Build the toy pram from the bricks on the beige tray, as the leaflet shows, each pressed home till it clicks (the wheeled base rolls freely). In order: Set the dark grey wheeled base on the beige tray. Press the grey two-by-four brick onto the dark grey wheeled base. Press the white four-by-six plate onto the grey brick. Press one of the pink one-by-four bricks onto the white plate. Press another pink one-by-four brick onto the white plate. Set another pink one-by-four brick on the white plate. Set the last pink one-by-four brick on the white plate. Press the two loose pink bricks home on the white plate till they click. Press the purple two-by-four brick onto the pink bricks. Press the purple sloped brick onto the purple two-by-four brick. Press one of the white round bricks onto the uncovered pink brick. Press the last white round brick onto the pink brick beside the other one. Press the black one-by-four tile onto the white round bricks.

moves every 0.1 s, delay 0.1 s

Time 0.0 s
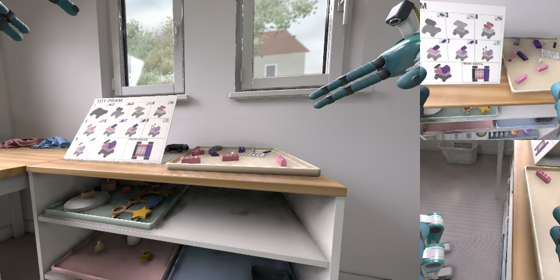C505 R558486309415553504502496600126t500425646i512574647m488574647e631508258 L424453312528545585596495471126t500575645i512426647m488426647e361473227 E488505

hold
E490506
E465521
E433540
E409555
E405558
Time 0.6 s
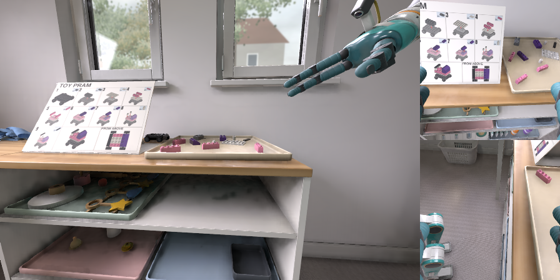C511 R544483318416553490485496599126t500425646i512574647m488574647e623505279 L411451298513545588599495488126t500575645i512426647m488426647e362470204 E479511

E422547
hold
hold
hold
hold
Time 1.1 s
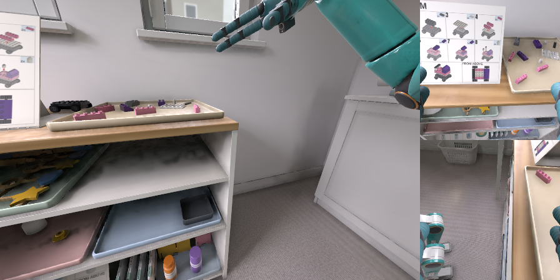C522 R512478327423553463455496589126t500425646i512574647m488574647e600501315 L392446266485545588598495520126t500575645i512426647m488426647e376465161 E460522

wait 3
R500499500 L500499500
R500493500e502492499 L500493500e502491497
R500485500e504482498 L501485499e503482494
R501479499501500500500e504475498 L501478499e504474493
R501474499e504473500 L501474499500500501500e504469493
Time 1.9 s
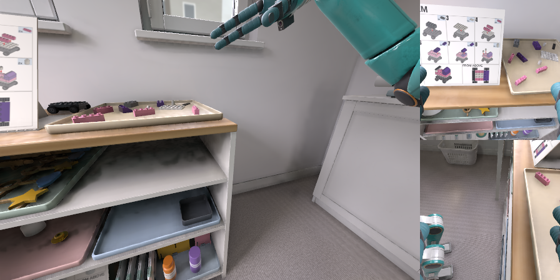C522 R512477326423553463454496589126t500425646i512574647m488574647e600499315 L393445265484545588598495520126t500575645i512426647m488426647e377464159 E460522

R500473500e502473501 L500472500e505468493
R500475500500500501500e502474500 L500474500501500500500e504471494
R500477500e502476499 L500477500e504475495
R500480500e501479499 L500481499e503478496
R500481500e501478499 L500481500e503477496
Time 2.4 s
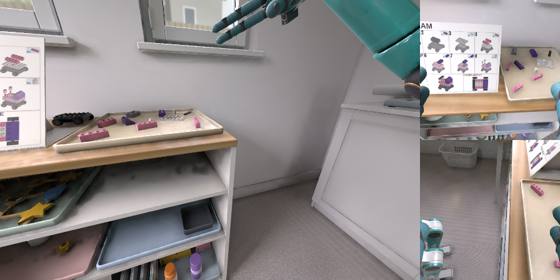C522 R513475325423552464454495589126t500425646i512574647m488574647e602496315 L394442264484544588598496520126t500575645i512426647m488426647e380459155 E460522

R500481500e501478498 L500481500e503476496
R500481500e502477498 L500481500e504475495
R499485500e502479497 L499486501e504478495
R499493500499500499500e502485496 L498494502499500499500e503485496
R499499501 L499500501
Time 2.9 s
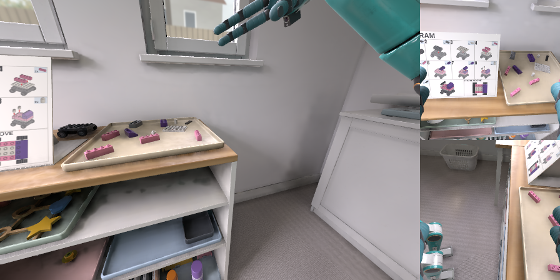C522 R513477324423552464454495589126t500425646i512574647m488574647e604497312 L394444263484544588598495520126t500575645i512426647m488426647e383459152 E460522

R500502501 L499502501
hold
hold
hold
B501499498
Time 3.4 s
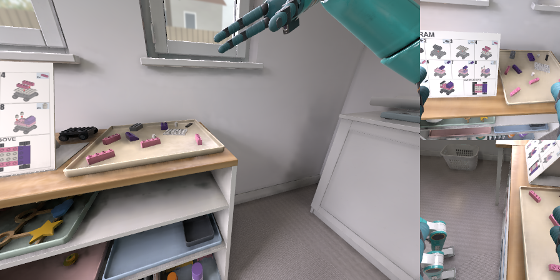C522 R514480324423553463454496589126t500425646i512574647m488574647e605498311 L394447263485545588598495520126t500575645i512426647m488426647e383460151 E460522

B504496493
B508490484
B512484474
B516479466
B520474458
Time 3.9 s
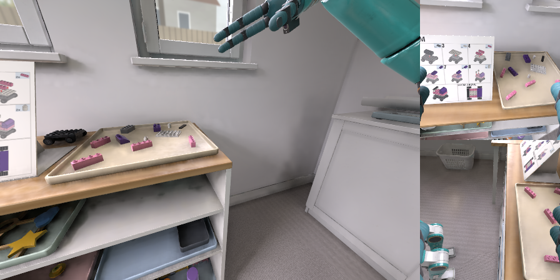C522 R514479324423553463454496589126t500425646i512574647m488574647e605498312 L394447263485545588598495520126t500575645i512426647m488426647e384460151 E460522

B523470452
B525467447
B527464442
B528462439
B529462438
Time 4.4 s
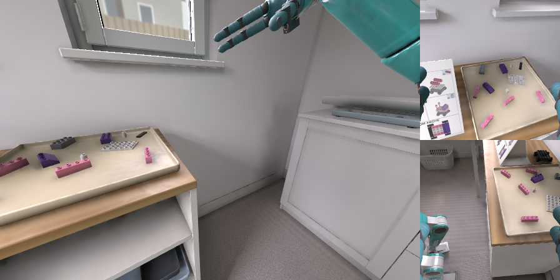C522 R514479324423553463454496589126t500425646i512574647m488574647e605498311 L394447263485545588598495520126t500575645i512426647m488426647e384460151 E460522

B529462439
B528463440
B526464443
B524467447
B522471453
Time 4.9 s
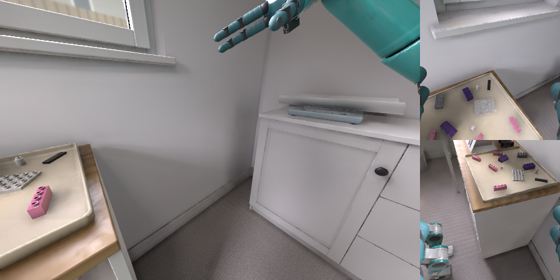C522 R514479324423553463454496589126t500425646i512574647m488574647e605498311 L394447263485545588598495520126t500575645i512426647m488426647e384460151 E460522

B519476460
B515480467
B511485476
B507491485
hold
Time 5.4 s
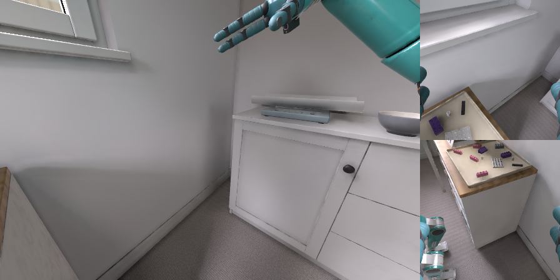C522 R514479324423553463454496589126t500425646i512574647m488574647e605498311 L394447263484545588598495520126t500575645i512426647m488426647e383460151 E460522

hold
hold
hold
L501500501
hold
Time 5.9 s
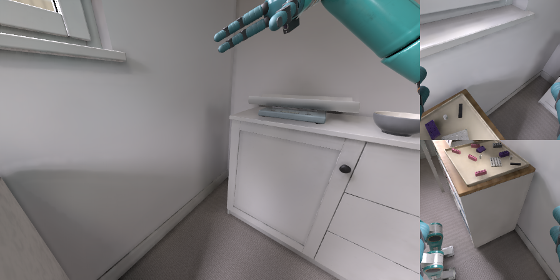C522 R514479324423553463454496589126t500425646i512574647m488574647e605498311 L394447263485545588598495520126t500575645i512426647m488426647e383460151 E460522

hold
hold
E507501
E526501
E555500
E587500
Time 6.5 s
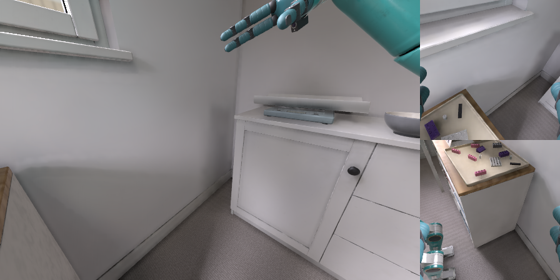C522 R519479323421553468459496591126t500425646i512574647m488574647e609498305 L397447269489545589599495514126t500575645i512426647m488426647e379460157 E463522

E617500
E639500
E653500
E656500
E649500
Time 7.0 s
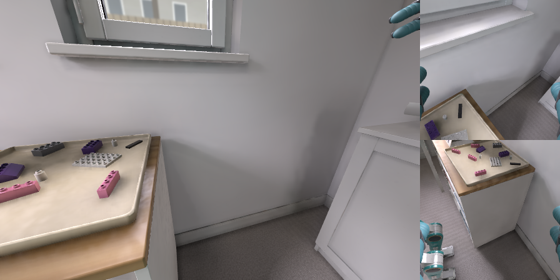C522 R576479290418553523524496597126t500425646i512574647m488574647e636498220 L446447323547545576587495450126t500575645i512426647m488426647e364460246 E501522

E631500
E605500
E572500
hold
hold
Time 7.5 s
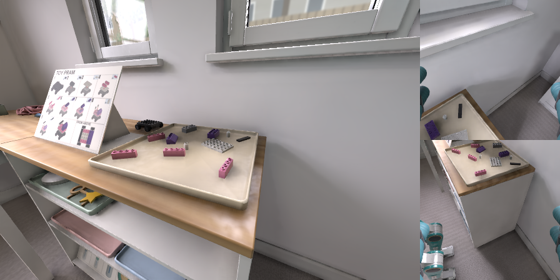C522 R600479235446553566575496566126t500425646i512574647m488574647e609498143 L512447336582545536543495410126t500575645i512426647m488426647e400460319 E536522

hold
hold
hold
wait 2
L495514514491493504500t500492500i500508500m500508500
L489528529481486508500t500488500i500512500m500512500
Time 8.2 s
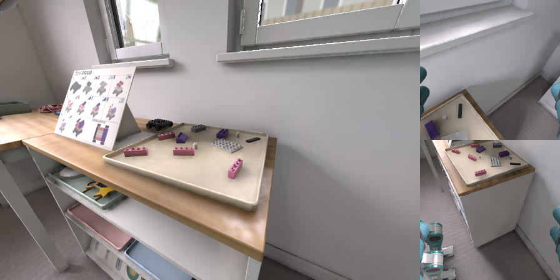C522 R600479231448553568578496563126t500425646i512574647m488574647e606498139 L516448336582546533540494409126t500575646i512426647m488426647e404460323 E538522

L485536537477481510500t500489500i500511500m500511500
L483537539477479511500t500491500i500511500m500511500
L481537539479476511500t500493500i500511500m500511500
L479538538481475511500t500494500i500511500m500511500
L477538538483473511500t500494500i500504500m500504500
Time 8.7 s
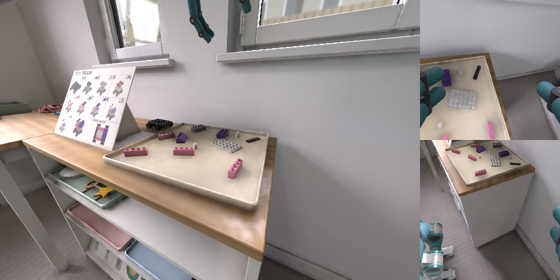C522 R600479231448553568578496563126t500425646i512574647m488574647e606498139 L505470358555576536577471443093t500558646i512447647m488447647e407458325 E538522

L476537538485472511500t500494500i500504500m500504500
L475536538487471511500t500501500
L474537538489470511500t500491501i500512500m500512500
L472537538492469511500t500497500i500501500m500501500
L470537538495469511500t500494500i500503500m500503500
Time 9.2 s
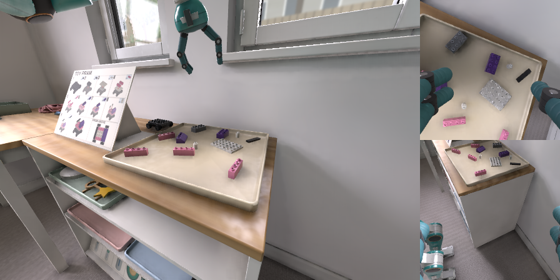C522 R600479231448553568578496563126t500425646i512574647m488574647e606498139 L492488376522591535597479492079t500551647i512455647m488455647e414462329 E538522

L467537538498468511500t500501499i500496500m500496500
L465537538500468511500t500501499
L463537538502469511500
L462537538504469511500
L459537536507471511500
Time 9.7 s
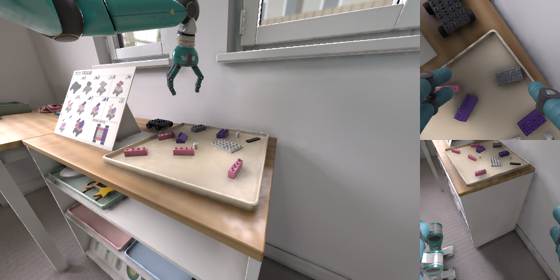C522 R600479231448553568578496563126t500425646i512574647m488574647e606498139 L472508397483593534587498548081t500550646i512452647m488452647e422469333 E538522

L457537535508473511500
L455536533509476510500
L455535530510479509500
L460530523509484507500
L466524516506490505500
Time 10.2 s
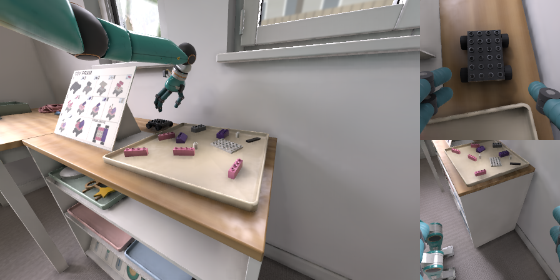C522 R600479231448553568578496563126t500425646i512574647m488574647e606498139 L448527414452582531556502583081t500550645i512452647m488452647e432477335 E538522

L474517510504495503500
L482512505
L491506502501500501500
hold
hold
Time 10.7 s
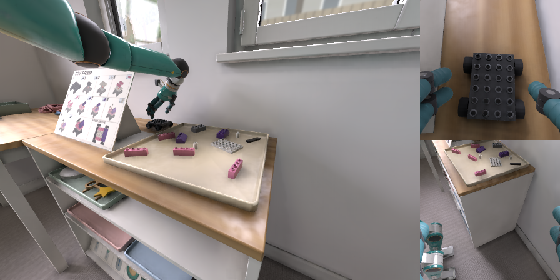C522 R600479231448553568578496563126t500425646i512574647m488574647e606498139 L438533417447579531550500586081t500550645i512452647m488452647e432481335 E538522

hold
L498509504
L495518507
L494522507
L494520505
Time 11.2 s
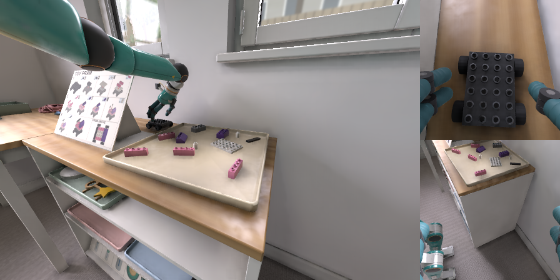C522 R600479231448553568578496563126t500425646i512574647m488574647e606498139 L437538419447579531550500587081t500550645i512452647m488452647e434483335 E538522

L495516503
L496512502
hold
L499502501
hold
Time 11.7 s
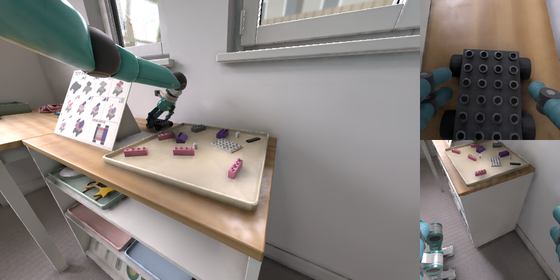C522 R600479231448553568578496563126t500425646i512574647m488574647e606498139 L435545420447579531550500586081t500550645i512452647m488452647e437486335 E538522

L500500500
Lt500495500i500503500m500503500
Lt500487500i500511500m500511500
hold
Lt500491500i500511500m500511500
Lt500494500
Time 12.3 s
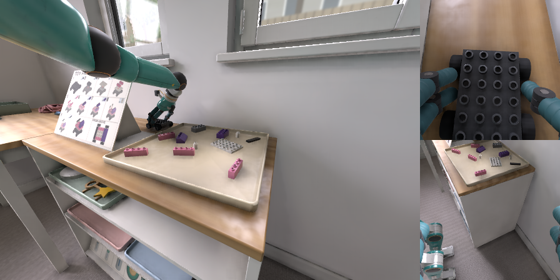C522 R600479231448553568578496563126t500425646i512574647m488574647e606498139 L435545421447579531550500586063t500540646i512460647m488460647e437486335 E538522

Lt500497499i500502499m500502499
Lt500492499i500504499m500505499
Lt500488498i500507499m500508499
Lm500508499
L500497500t500487498i500510499m500511499
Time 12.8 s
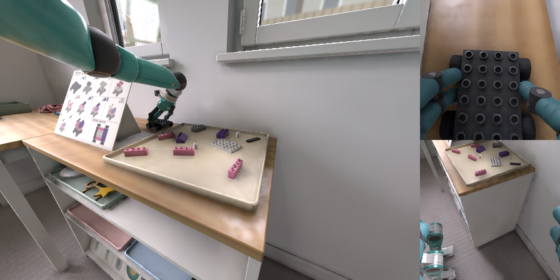C522 R600479231448553568578496563126t500425646i512574647m488574647e606498139 L435545421447579531550500586059t500538645i512462647m488462647e437486335 E538522

L500495500
L500491500
L500490500i500507499m500513498
L500493500
hold
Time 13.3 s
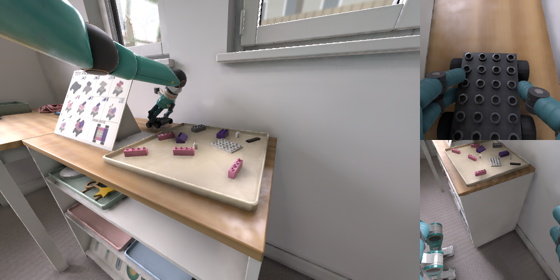C522 R600479231448553568578496563126t500425646i512574647m488574647e606498139 L434541421447579531550500586056t500536645i512466646m488461647e436484335 E538522

hold
hold
L501491500
L503482498
L512476491500502499500
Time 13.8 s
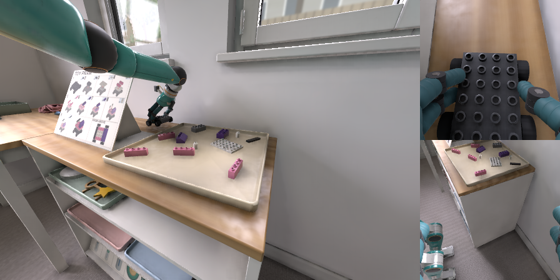C522 R600479231448553567578496563126t500425646i512574647m488574647e606498139 L435539421447579531550500586056t500537645i512466646m488461647e436484335 E538522

L523477482500505499500
L535485472500508500500
L545494463500511500500
L547499455500514500500
L544500451499515500500
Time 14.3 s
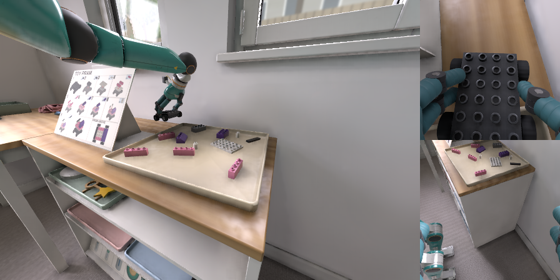C522 R600479231448553567578496563126t500425646i512574647m488574647e606498139 L452530407452579539562499578056t500537645i512466646m488461647e426479333 E538522

L540500447499516500500e487504495
L537501445499516500500e490504496
L534501443499517500500
L532501442499517500500
L531501441499517500500e502500501
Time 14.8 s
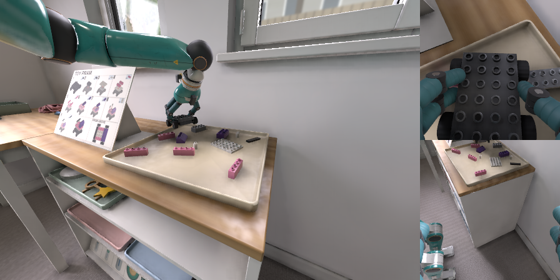C522 R600479231448553567578496563126t500425646i512574647m488574647e606498139 L473530378466578552583500555056t500537645i512466646m488461647e420480331 E538522

L530501441499517500500e507497503
L527500440499516500500e513490506
L525501439499515500500e519489508
L522502437499514500500e527491509
L520502440499512500500e535491510
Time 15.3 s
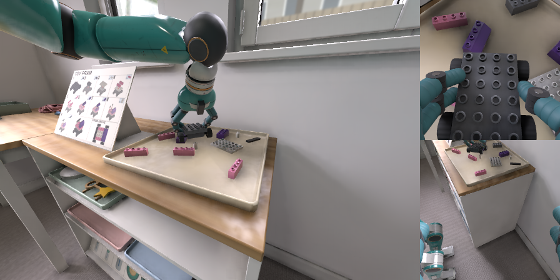C522 R600479231448553567578496563126t500425646i512574647m488574647e606498139 L487531347482578560596500528056t500537645i512466646m488461647e425477333 E538522

L516510451499509500500t500488498i500504500e537497508
L511519465499506500500e532501505
L506522481499503500500e521501503
L502519493e512499501
L500512498499501500500e504499501
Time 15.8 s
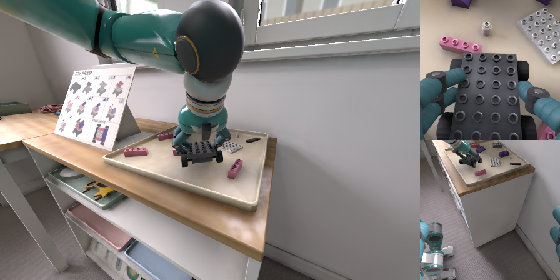C522 R600479231448553567578496563126t500425646i512574647m488574647e606498139 L493538328490579561599500516055t500536645i512466647m488461647e441476337 E538522

Le501499500
hold
hold
L500500500501500500500
L500501499505500502500e512501501
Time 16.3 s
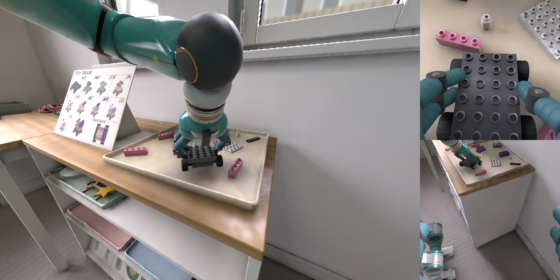C522 R600479231448553568578496563126t500425646i512574647m488574647e606498139 L493540327490579561599500515055t500536645i512466647m488461647e442475337 E538522

L500503498508500504500e524501501
L501504497509500504500e529501500
L500504498509500504500e527501499
L500503499e518499499
L500504500e509497499
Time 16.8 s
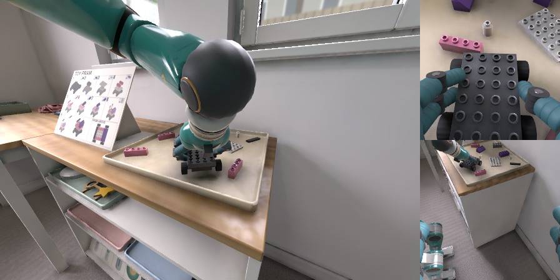C522 R600479231448553568578496563126t500425646i512574647m488574647e606498139 L493541327486569571599504516055t500536645i512466647m488461647e453476337 E538522

L500504500e506496499
L500504499500500500500e505496500
hold
hold
hold
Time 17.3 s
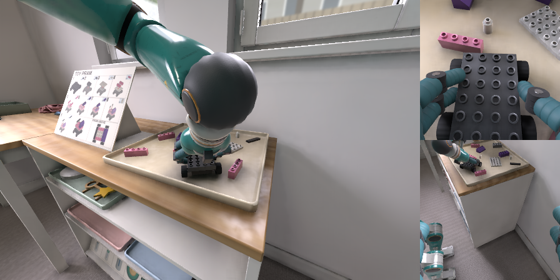C522 R600479231448553568578496563126t500425646i512574647m488574647e606498139 L493543327486568571599504516055t500536645i512466647m488461647e456475337 E538522

hold
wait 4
L500500501t500493499i500502500m500508499
Lt500499500i500501500m500501500e502496500
Lt500501500i500499500m500499500
Lt500503500i500497500m500497500
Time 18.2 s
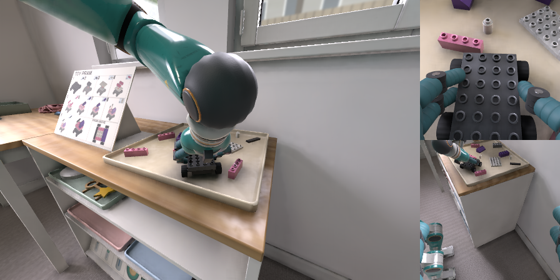C522 R600479231448553567578496563126t500425646i512574647m488574647e606498139 L493543327485569571599504516056t500537646i512466647m488461647e457474337 E538522

Lt500504500i500495500m500496500
Lt500507500i500490500m500493500
Lt500508500i500488500
Li500492500m500497500
hold
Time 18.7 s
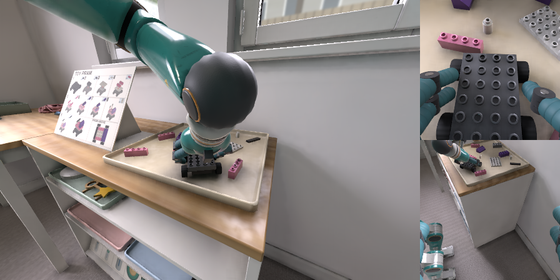C522 R600479231448553568578496563126t500425646i512574647m488574647e606498139 L493543327486569571599504516072t500544646i512457647m488454647e457473337 E538522

hold
hold
hold
L500495500e502493500
L500487500e504482500
L500477504499497496500e493472502
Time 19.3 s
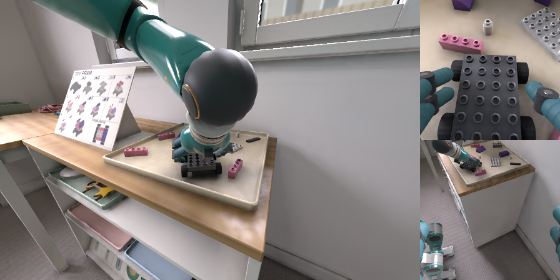C522 R600479231448553568578496563126t500425646i512574647m488574647e606498139 L493542327486569571599504516077t500547646i512454647m488453647e457472337 E538522

L498469514496491489500e470466501
L497470526492484482500
L495480537488480476500
L495490542487477473500
L495493543487475472500
